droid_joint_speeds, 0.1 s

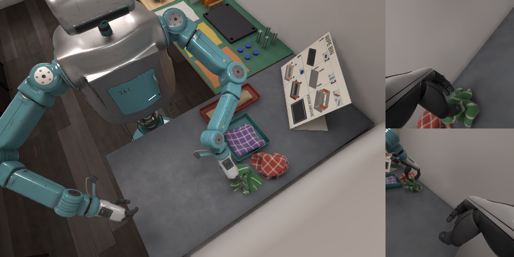R joints 67 66 -81 100 96 -29 7, 497 -237 922, -9 42 -90, 92 38 9, 17, tips 15 25 124, 15 69 125, 7 43 75. L joints 65 29 -77 87 22 -74 60, 591 179 874, 5 22 -97, -100 -1 -6, 32, tips 15 -23 124, 21 -70 125, 4 -71 125. Torso joints 334. Base. Camera 719 -42 1781, -40 19 -90, 52 86 -5

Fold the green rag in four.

[0.00, 0.00, 0.00, -0.01, 0.01, 0.00, -0.01, 0.82, 0.000, 0.000, 0.000, 0.000, 0.000, 0.000, 0.000, 0.000, 0.000, -0.06, -0.31, -0.08, -0.60, -0.17, 0.24, -0.05, 0.66, 0.000, 0.000, 0.000, 0.000, 0.000, 0.000, 0.000, 0.000, 0.000, -0.001, 0.000, 0.000, 0.00]
